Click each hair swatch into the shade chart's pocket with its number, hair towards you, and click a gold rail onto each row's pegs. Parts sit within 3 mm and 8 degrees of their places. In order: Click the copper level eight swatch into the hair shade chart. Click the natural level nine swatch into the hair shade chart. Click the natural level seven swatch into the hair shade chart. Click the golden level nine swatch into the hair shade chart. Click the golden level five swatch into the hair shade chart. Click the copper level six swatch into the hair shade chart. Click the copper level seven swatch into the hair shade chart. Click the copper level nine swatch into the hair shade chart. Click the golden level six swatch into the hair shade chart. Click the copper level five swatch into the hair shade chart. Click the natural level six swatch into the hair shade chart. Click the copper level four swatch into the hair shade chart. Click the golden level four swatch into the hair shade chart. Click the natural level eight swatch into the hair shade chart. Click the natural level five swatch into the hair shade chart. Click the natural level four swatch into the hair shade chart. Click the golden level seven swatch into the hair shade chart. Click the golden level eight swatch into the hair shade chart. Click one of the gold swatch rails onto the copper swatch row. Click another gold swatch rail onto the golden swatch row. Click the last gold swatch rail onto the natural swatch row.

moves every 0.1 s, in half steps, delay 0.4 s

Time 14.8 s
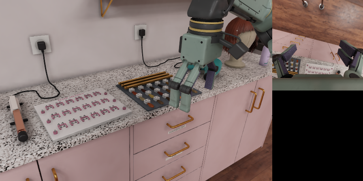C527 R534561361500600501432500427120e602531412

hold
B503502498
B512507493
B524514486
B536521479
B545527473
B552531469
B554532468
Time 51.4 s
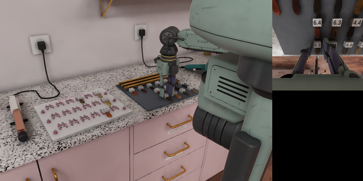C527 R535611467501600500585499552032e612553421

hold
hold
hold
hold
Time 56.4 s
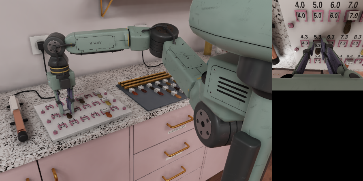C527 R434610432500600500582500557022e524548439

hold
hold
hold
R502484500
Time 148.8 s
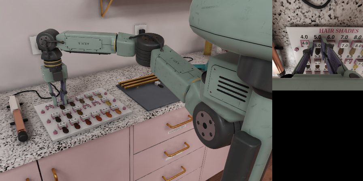C527 R423610448500600500582500558022e512555436

hold
hold
hold
R502484500
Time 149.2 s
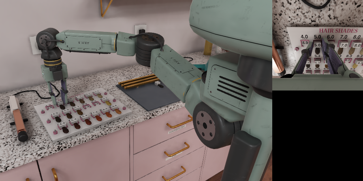C527 R423609448500600500582500558028e512555436

R505470503500500500504
R528466514
R554474526500502500500e551492521
R577484539
R592492547
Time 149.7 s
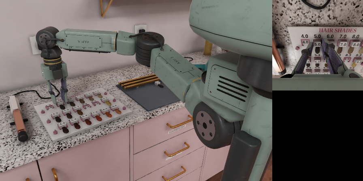C527 R423607448500600500582500558028e512554436

R598498550
R598500548
R594500547498502498500
R596500548
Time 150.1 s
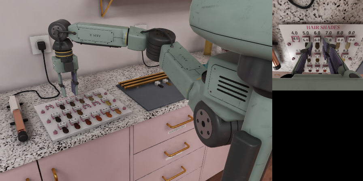C527 R435603454499600500582500557032e522552439

R598500548
R596500548500502500500
R596500550
R596500550
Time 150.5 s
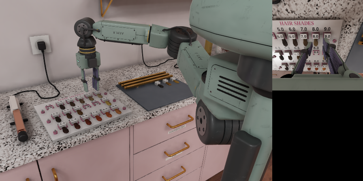C527 R453602463500600500583500556032e541551444

R594500547
R596500548498502500500
R598500548
R596500550
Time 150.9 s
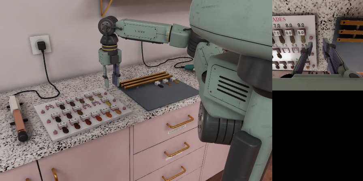C527 R476602474499600500583500555032e559551444

R596500550500502498500
R598502548
R596504548
R592506547
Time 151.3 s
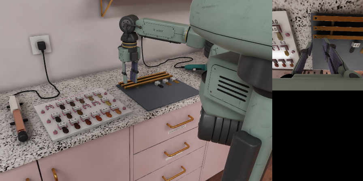C527 R496602484499600499584501555032e574552442

R581510540500502500500
R565516533
R537522520
R518524510
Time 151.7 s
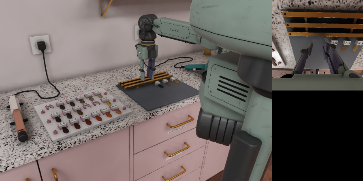C527 R517603494500600499584500554032e585553439

R506516501
hold
R500500500
hold
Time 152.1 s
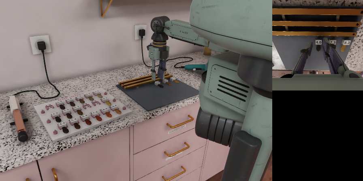C527 R528606500499600499585501553032e591555436

R500502500
R500510500502502498500
R500518500502504498500
R500518500
R500512500
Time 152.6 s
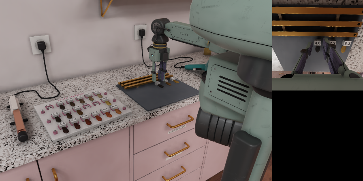C527 R529608500500600499585501553032e592556436

R500506500
hold
R500500500500500500480
hold
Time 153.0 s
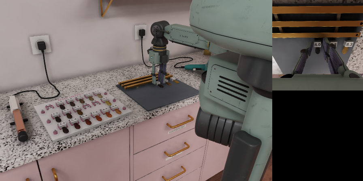C527 R529611500500600501586499552032e592557436

hold
hold
hold
hold
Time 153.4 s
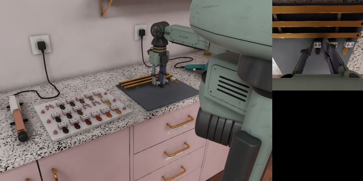C527 R529611500500600501586499552029e592557436

hold
hold
R500484500
R497468497
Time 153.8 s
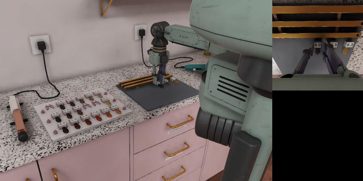C527 R529611500500600501586499552022e592557436

R478456487
R456458478
R430470464e466490513
R412484454500498500500e460494516
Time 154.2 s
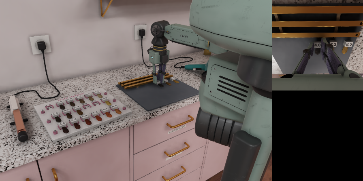C527 R529610500500600500586499552021e592557436

R406494453
R404498450500498500500
R404500450
R402500450
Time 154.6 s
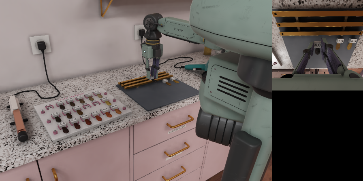C527 R518602494500600501585499552021e588553437

R404500450
R402500450500498500500
R402500450
R402500450500498502500
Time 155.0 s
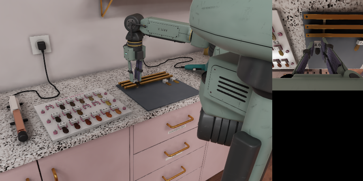C527 R498601484501600501585499553021e578551441

R406500451500498502500
R403500448
R402500450500498500500
R404500450
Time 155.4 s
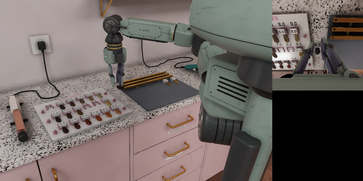C527 R477602474501600501584499554021e563550444

R402500450
R406500451
R404500450
R404500450502498500500
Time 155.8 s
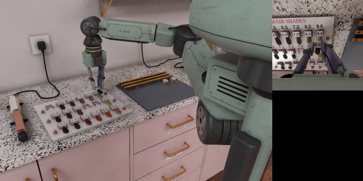C527 R457602463501600500584499555021e546549444

R402502450
R406504451500498502500
R419510458500498502500
R434514467
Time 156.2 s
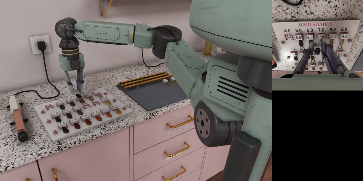C527 R437601453501600500584499555021e527550441

R459518481
R481522492502498502500
R494516499
R500506500
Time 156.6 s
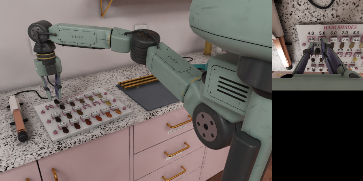C527 R418603443501600500583499556021e508551433

hold
hold
R500508500498498500500
R502518498
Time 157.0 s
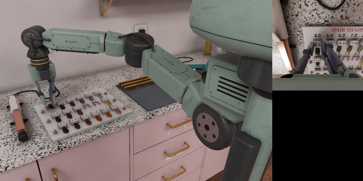C527 R414606441500600501582499557021e503554430

R502522498
R500520500
R500520500
R500522500
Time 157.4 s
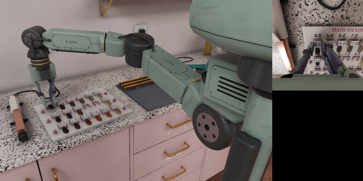C527 R414607441500600500582500558021e503554431

R500524500
hold
R500512500
R500502500498500500508
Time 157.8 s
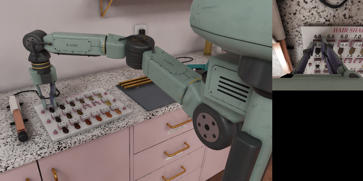C527 R414610441500600500582500558021e504556431

R500500500
R500498498
R500496500
R500494500500498500510
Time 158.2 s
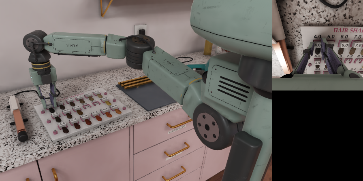C527 R414610441500600500582500558021e504556431

R500492500500500500506
hold
hold
hold
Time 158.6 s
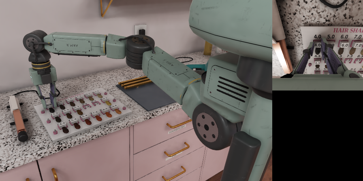C527 R414610441500600500582500558023e504556431

hold
R502484500
R505470503500500500504
R528466514
R553474528
